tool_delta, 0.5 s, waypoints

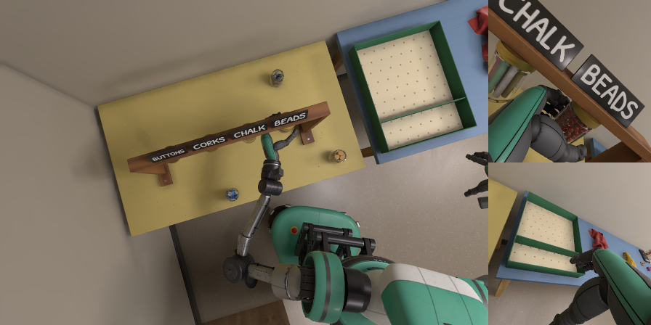R 693 894 21, 0 100 0, 14 0 99, 96, tips 15 -12 123, 21 106 124, 4 106 125, -13 107 122, -28 104 102. L 135 961 196, 67 17 72, 73 1 -68, 63, tips 16 -8 125, 21 -86 126, 4 -85 125, -12 -85 121, -27 -84 110. Base. Camera 1247, -1 100 7, 100 1 0

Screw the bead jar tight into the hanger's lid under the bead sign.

R500500500 L500499499499499500481t500485499i500510499m500507499r500504500l500506499 B500500500
